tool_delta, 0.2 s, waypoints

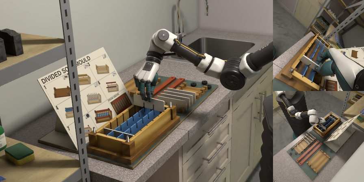R 10 686 1546, -6 100 -3, -50 -6 -86, 0, tips 15 41 124, 23 55 125, 6 54 125, -10 43 56, -22 42 51. Base. Camera 815, -2 39 92, 100 6 0

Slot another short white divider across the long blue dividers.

R500499505500500501501t501515494i499492497m500493496r500500500l501499501 B500500500
